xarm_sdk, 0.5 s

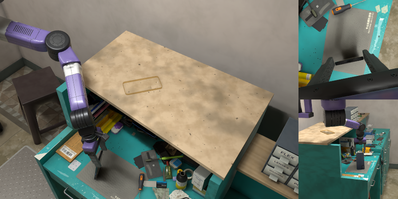R 318 -651 168, 7 -15 -99, -91 -41 0, 76. Camera -155 -1248 1339, 55 39 -74, 58 -82 0
arm.set_servo_cartesian([318.2, -651.4, 168.3, -179.9, -9.8, -66.1])
arm.set_gripper_position(586)

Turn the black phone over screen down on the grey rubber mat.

arm.set_servo_cartesian([350.8, -724.9, 127.7, -180.0, -22.5, -66.0])
arm.set_gripper_position(570)
